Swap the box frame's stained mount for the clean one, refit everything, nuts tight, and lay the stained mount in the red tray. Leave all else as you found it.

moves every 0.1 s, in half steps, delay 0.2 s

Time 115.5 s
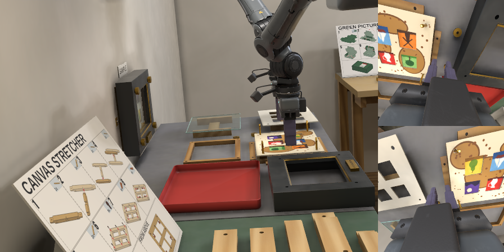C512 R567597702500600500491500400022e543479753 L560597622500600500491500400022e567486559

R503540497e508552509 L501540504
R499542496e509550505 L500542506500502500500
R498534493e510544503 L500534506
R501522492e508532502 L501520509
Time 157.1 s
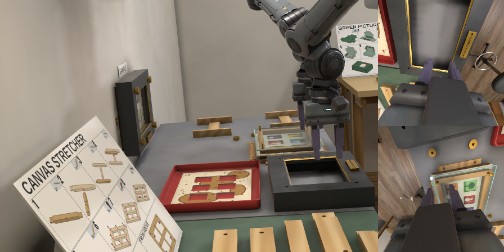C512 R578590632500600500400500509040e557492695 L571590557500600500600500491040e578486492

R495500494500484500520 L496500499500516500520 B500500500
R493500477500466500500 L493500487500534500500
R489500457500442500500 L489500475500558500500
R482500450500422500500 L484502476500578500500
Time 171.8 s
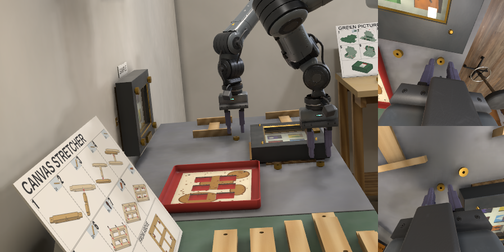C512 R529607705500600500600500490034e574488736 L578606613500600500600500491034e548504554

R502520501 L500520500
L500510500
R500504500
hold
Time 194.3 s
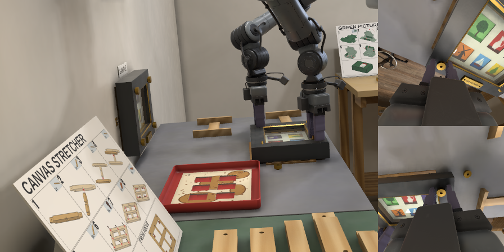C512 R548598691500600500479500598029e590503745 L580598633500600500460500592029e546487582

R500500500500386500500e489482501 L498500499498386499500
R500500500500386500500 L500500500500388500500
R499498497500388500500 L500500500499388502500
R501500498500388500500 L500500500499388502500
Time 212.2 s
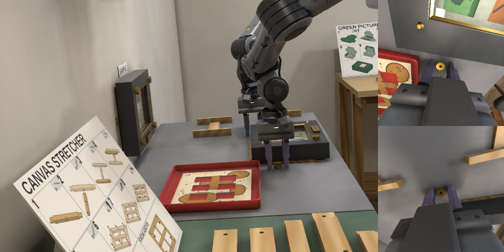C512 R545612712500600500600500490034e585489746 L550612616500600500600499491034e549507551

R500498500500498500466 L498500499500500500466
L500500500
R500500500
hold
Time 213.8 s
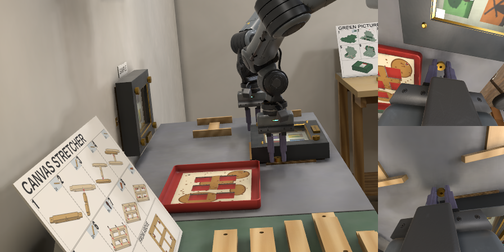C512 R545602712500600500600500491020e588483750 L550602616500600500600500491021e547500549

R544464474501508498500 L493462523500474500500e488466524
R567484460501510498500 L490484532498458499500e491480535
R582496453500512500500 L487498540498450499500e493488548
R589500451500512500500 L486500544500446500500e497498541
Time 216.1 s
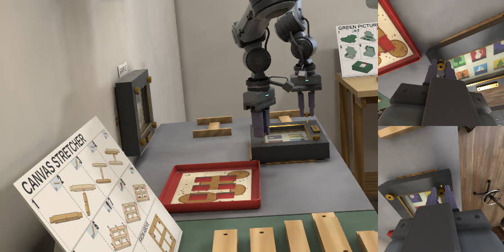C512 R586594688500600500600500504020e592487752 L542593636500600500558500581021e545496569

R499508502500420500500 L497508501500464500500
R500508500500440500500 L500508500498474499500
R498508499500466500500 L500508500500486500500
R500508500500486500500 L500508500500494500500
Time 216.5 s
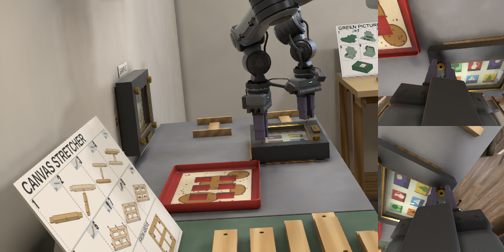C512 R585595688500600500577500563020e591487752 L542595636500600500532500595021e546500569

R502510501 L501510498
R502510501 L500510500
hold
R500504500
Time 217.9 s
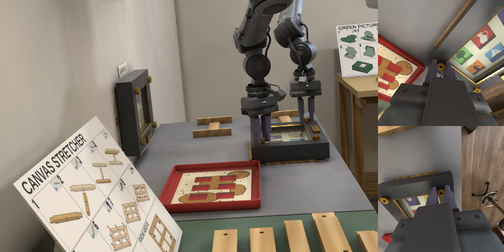C512 R585597688500600500596500471020e594491753 L542597636500600500598500519021e544490573

R498504499500616500500 L500504500499614502500
R498504499499616502500e508510502 L500504500500616500500e504460528
R498504499499614502500 L500504500500616500500
R497504501500614500500 L500504500500614500500e503478518
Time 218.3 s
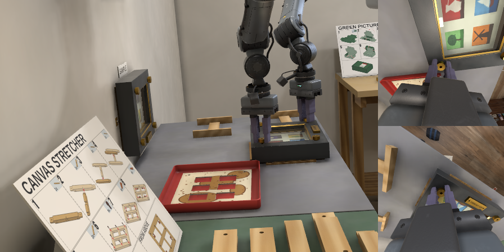C512 R586597688500600500540500409020e596493753 L542597636500600500579500439021e544482578

R497504501500616500500 L500504500500614500500e501498509
R497504501500616500500 L500504500502614501500e500500500
R497504501500614500500 L500504500502614501500e499502502
R497504501500614500500 L500504500500614500500e501502504
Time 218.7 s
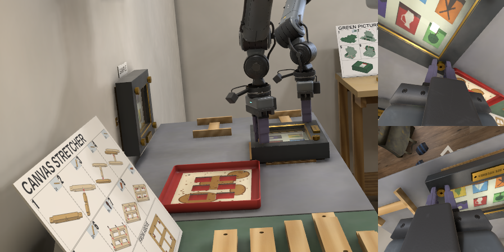C512 R585597688500600500458500409020e598495754 L542597636500600500505500400021e544478580

R499504502500616500500 L500504500500614500500e500506500
R499504502502616501500 L500504500500614500500e500506500
R499504502500616500500 L500504500500614500500e501500504
R499504502500614500500 L500504500502614501500e499500502
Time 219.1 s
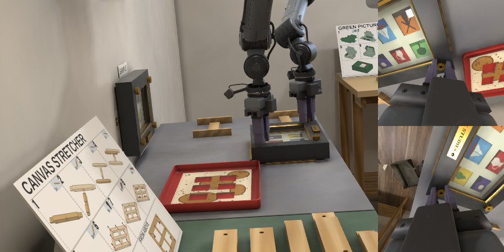C512 R585597688500600500401500483020e600497754 L542597636500600500421500439021e544479581

R499506502500614500500 L500504500502616501500e499506497
R499506502500616500500 L500504500500616500500e500506500
R499506502500616500500 L500504500500614500500e500506500
R501506503500616500500 L500504500500614500500e501500504
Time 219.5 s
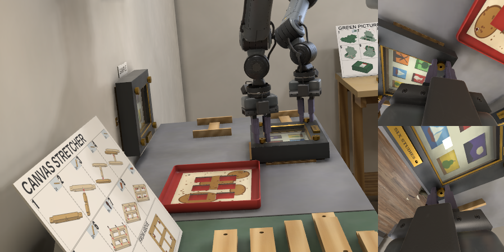C512 R585597688500600500416500555020e601499754 L542597636500600500400500509021e544479581

R501506503500614500500 L500504500500614500500e501498503
R501506503500606500510 L500506500500608500510
R501506503500568500509 L500506500500566500508
R502506501500526500500 L500506500500524500500
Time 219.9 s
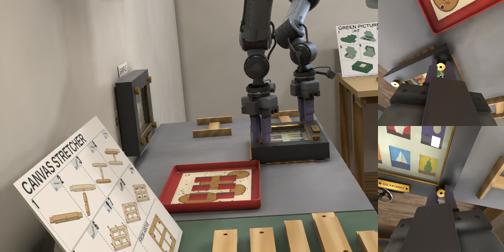C512 R585598688500600500495500600020e603500754 L542597636500600500449500586021e545477582

hold
hold
hold
hold
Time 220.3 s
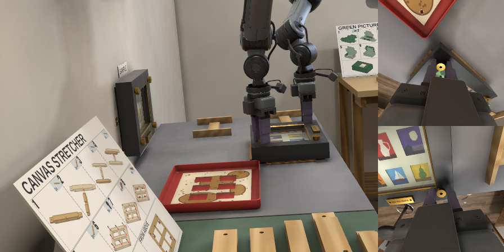C512 R585598688500600500506500600029e603501754 L542598636500600500458500591029e545477583

hold
R500500500500452500500 L500498500500452500500
R500500500500406500500e492492499 L500498500500404500500
R498500499500390500500 L501500498500388500500
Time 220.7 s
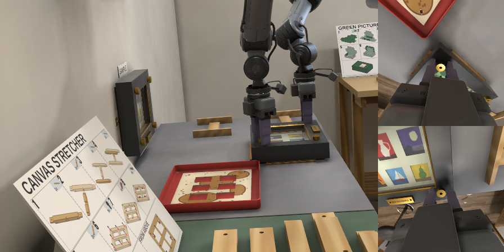C512 R585598688500600500491500600029e603501754 L542598636500600500445500584029e545478582

R498498499500388500500 L500500500500388500500
R502500501500386500500 L499500502500388500500
R502500501500386500500e492488499 L500502500500388500500
R500500500502386501500 L500500500500388500500
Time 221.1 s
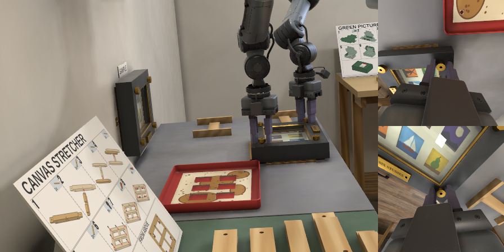C512 R585598688500600500420500560029e602499755 L542598636500600500401500514029e544486576

R498500499502388501500 L498500499500388500500
R500500500500388500500 L500500500500388500500
R500500500500388500500e492490499 L502500501500388500500
R500500500500386500500 L500500500500388500500
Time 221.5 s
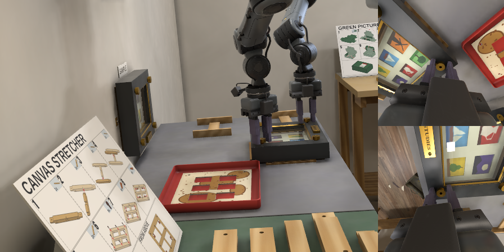C512 R585598688500600500402500478029e600498754 L542598636500600500424500435029e545495571

R500500500500386500500 L498500499498388499500
R500500500500388500500 L500500500498386499500e504512499
R500498500500388500500 L502500501500388500500e503506499
R500498500500388500500 L500500500499388502500e500500500
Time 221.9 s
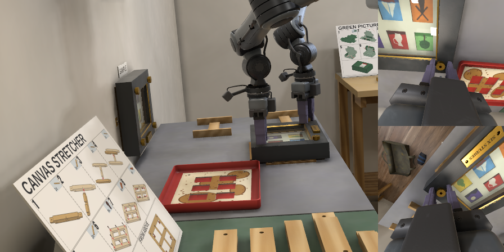C512 R585598688500600500453500412029e599496754 L542598636500600500500500400029e547500569

R502500501500386500500 L500502500500386500500e500502500
R500500500500386500500e487488496 L499500502500388500500e500500500
R498500499500388500500 L500500500500388500500e500498500
R500500500500388500500 L500498500500386500500e500498500
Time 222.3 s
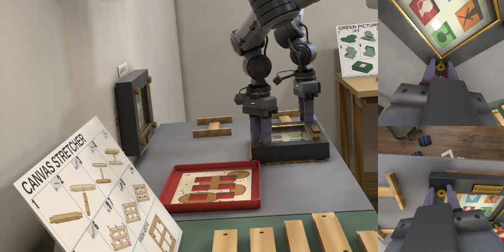C512 R585598688500600500536500407029e596493753 L542598636500600500575500434029e547501569

R502500501500388500500 L500500500500386500500e499496502
R500500500500388500500 L500500500500388500500e499498502
R498500499500386500500 L500500500500388500500e500502500
R500500500500386500500 L500500500500388500500e500500500
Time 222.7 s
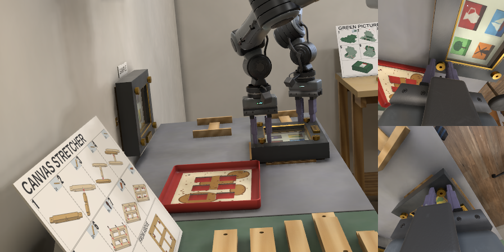C512 R585598688500600500594500465029e594491753 L542598636500600500599500514029e547500569

R502498501500388500500 L500500500500386500500e501502496
R500498500500388500500 L500498500500386500500
R498500499500394500471 L500500500501396498471
R500500500500434500500 L500500500500436500500
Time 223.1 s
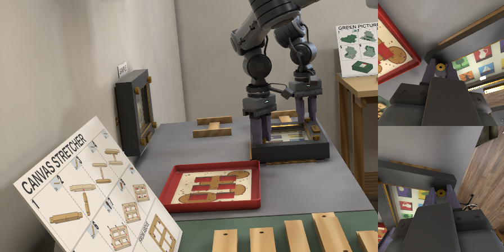C512 R585597688500600500588500548029e592489752 L542597636500600500554500584029e547502569

R500500500 L501500498500476500500
R500500500500498500500
hold
hold
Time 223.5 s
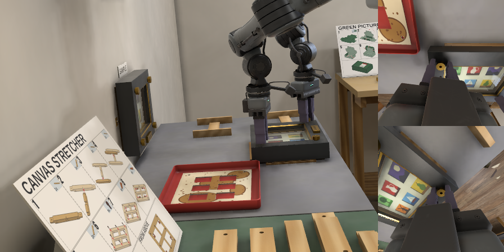C512 R585597688500600500570500571021e591488751 L542597636500600500527500596021e548505568

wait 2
R500500500500548500500 L500500500500548500500
R500500500500594500500 L500500500500596500500e489470509
R500500500500610500500e508508502 L500502500500612500500
R500500500500612500500 L500502500500612500500
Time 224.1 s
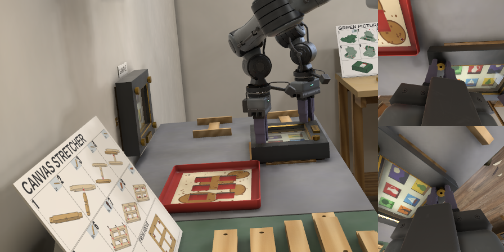C512 R585597688500600500585500552021e592490752 L542597636500600500550500586020e547502568

R500502500500614500500 L500502500500612500500
R500502500500614500500 L500502500500614500500
R500502500500614500500e508508502 L500502500500614500500e491462516
R500502500500612500500 L500502500500612500500
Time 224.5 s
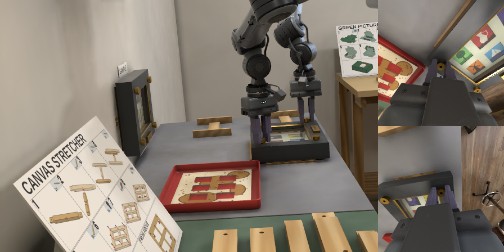C512 R585597688500600500595500470021e595492753 L542597636500600500598500519020e545495571

R500502500500612500500 L500502500500612500500
R500502500500614500500 L500502500500614500500e496460518
R500502500500612500500e506506502 L500502500500612500500
R500502500500612500500 L500502500500612500500
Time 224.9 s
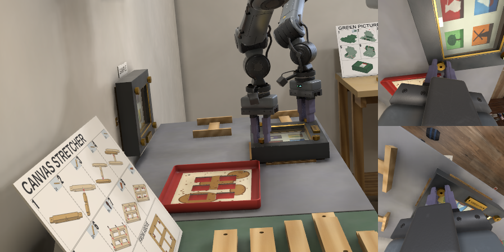C512 R585598688500600500540500408021e597494753 L542597636500600500578500438020e544487575

R499502502500614500500 L500502500502612501500
R499502502500614500500 L500502500502614501500
R499502502500612500500e506506502 L500502500499614502500e501482515
R499502502500612500500 L500502500499612502500e501498504
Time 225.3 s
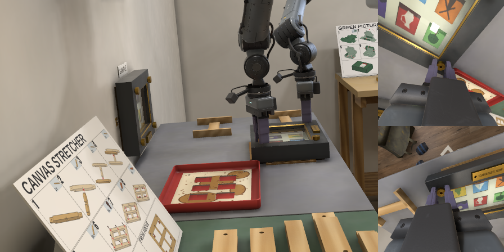C512 R585598688500600500457500410021e599496754 L542597636501600500505500400020e544479580

R499502502500614500500 L500502500500612500500e500502500
R499502502500614500500 L500502500500612500500e500504500
R499502502500612500500 L500502500500612500500e500502500
R499502502500612500500 L500502500500614500500e500502500
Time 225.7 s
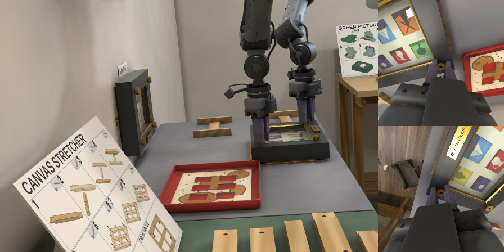C512 R585598688500600500404500474021e600497754 L542598636500600500428500431020e544478581

R499502502500614500500 L500502500500614500500e500502500
R499502502500614500500 L500502500500612500500e500502500
R499502502500612500500 L500502500500612500500e500502500
R499502502500612500500 L500502500500614500500e500502500
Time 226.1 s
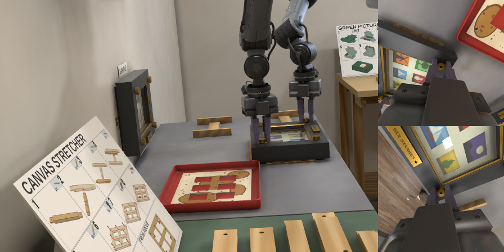C512 R585598688500600500417500556021e601499754 L542598636500600500400500510020e544478581

R499502502500614500500 L500502500500612500500e500502500
R499502502500606500510 L500502500500604500510
R500502500500566500508 L500502500500566500509
L500502500500524500500
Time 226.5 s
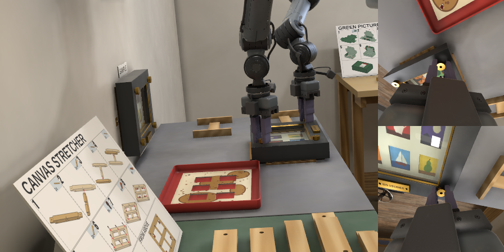C512 R585598688500600500496500600021e603500755 L542598636500600500449500586020e545477582

hold
hold
hold
hold
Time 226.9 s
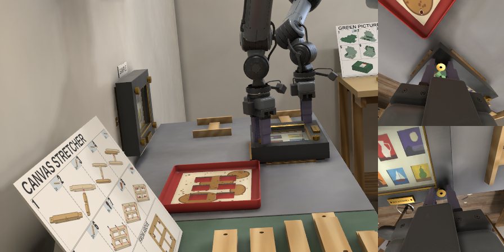C512 R585598688500600500506500600029e603501754 L542598636500600500458500591029e545476583

hold
R500500500500454500500 L500500500500452500500
R500500500500406500500 L500500500500404500500
R500500500500388500500e490490499 L500500500500388500500
R500500500500386500500 L500500500500388500500
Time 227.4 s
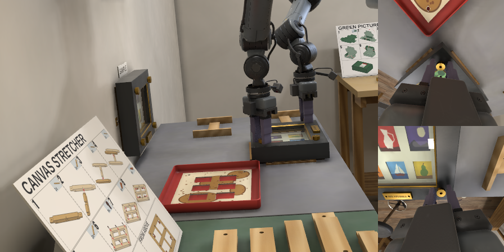C512 R585598688500600500471500596029e603500754 L542598636500600500429500571029e544480580

R499500502500388500500 L500500500500388500500
R502500501500388500500 L500500500500388500500
R502500501502386501500e490490499 L500500500500388500500
R500500500502386501500 L500500500500388500500
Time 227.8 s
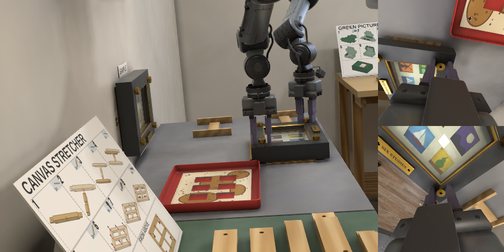C512 R585598688500600500405500531029e601499754 L542598636500600500402500482029e544488574

R498500499500388500500 L500502500500386500500
R500500500500388500500 L500502500500388500500
R500500500500388500500e492490499 L500500500498388499500
R500500500500386500500 L500500500498388499500
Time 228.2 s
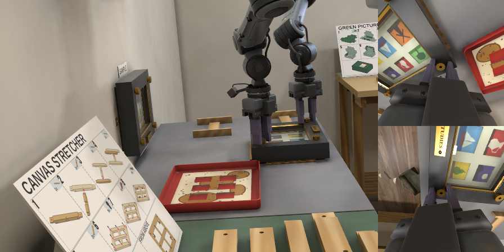C512 R585598688500600500409500458029e600497754 L542598636500600500440500420029e546497570

R498500499500386500500 L499500502500388500500e505516497
R501500498500388500500 L500500500500386500500e501504496
R500500500500388500500 L500500500500386500500e499498502
R500500500500388500500 L500502500500388500500e500502500
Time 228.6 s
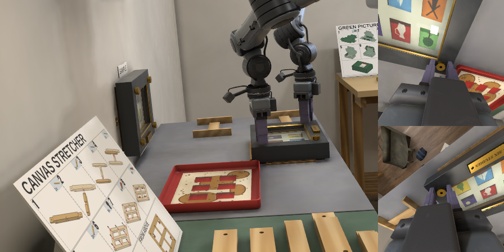C512 R585598688500600500472500404029e598495754 L542598636500600500521500402029e547501569

R500500500500388500500 L499500502500388500500e500502500
R500500500500386500500 L500500500500388500500e499500502
R500500500500386500500 L500498500500388500500e501504503
R500500500500388500500 L500500500500386500500e500498500
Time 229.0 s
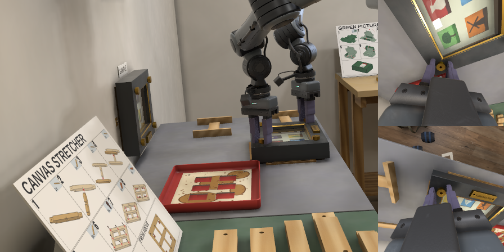C512 R585598688500600500554500416029e596493753 L542598636500600500588500452029e547501569

R500500500500388500500 L501500498500386500500e500502500
R500500500500388500500 L500500500500388500500e499500502
R500500500500388500500 L502502501501388498500e499494504
R500500500500386500500 L499500502500388500500e502502501
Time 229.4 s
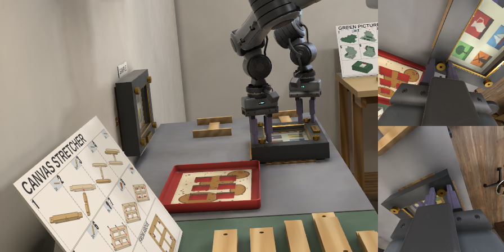C512 R585598688500600500599500486029e594491752 L542598636500600500594500535029e547501569

R500500500500386500500 L498500499500388500500
R502500501500396500471e487486494 L501500498500394500471
R500498500500436500500 L501500498500434500500
R498500499500476500500 L500500500500478500500
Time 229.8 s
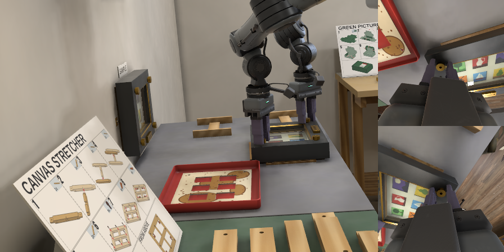C512 R585598688500600500577500564029e591488752 L542598636500600500537500593029e548504568

R500500500 L500500500
hold
hold
hold
